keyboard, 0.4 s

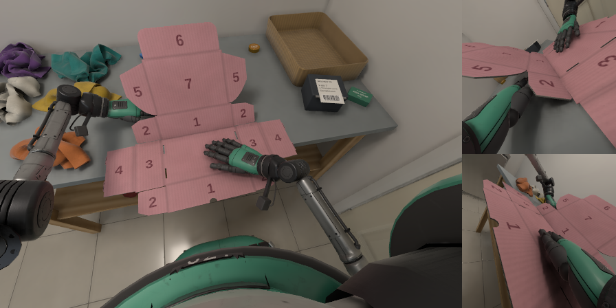R 14 547 260, -25 95 17, -81 -30 50, 29, tips 55 104 74, 27 143 97, 5 154 101, -18 144 98, -40 123 85. L -272 527 413, 29 95 9, -91 30 -29, 30, tips 56 -104 74, 27 -143 97, 5 -153 102, -17 -145 97, -39 -121 88. Base. Camera 1285, 2 86 51, 100 -2 0

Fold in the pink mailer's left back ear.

R> x15 ring 0 0 -1 L> f1 w1 thumb 1 0 0
